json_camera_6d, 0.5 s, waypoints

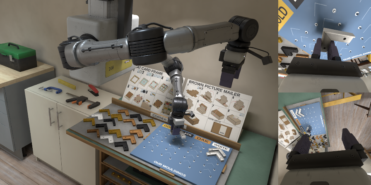R 315 -48 881, -7 90 43, -53 33 -78, 94. L 205 223 1452, -7 90 43, 22 44 -87, 21. Base. Camera 902, 7 -90 -43
{"right": {"position": [0.315, -0.048, 0.881], "rotation": [0.844, 0.282, -0.456, -0.531, 0.331, -0.780], "gripper": 0.094}, "left": {"position": [0.205, 0.223, 1.452], "rotation": [0.972, -0.032, 0.233, 0.224, 0.436, -0.872], "gripper": 0.021}, "base": [0.000, 0.000, 0.000]}

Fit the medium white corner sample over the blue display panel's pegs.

{"right": {"position": [0.315, -0.048, 0.881], "rotation": [0.844, 0.282, -0.456, -0.531, 0.332, -0.780], "gripper": 0.094}, "left": {"position": [0.349, 0.298, 1.342], "rotation": [0.972, -0.038, 0.231, 0.224, 0.432, -0.874], "gripper": 0.000}, "base": [0.000, 0.000, 0.000]}
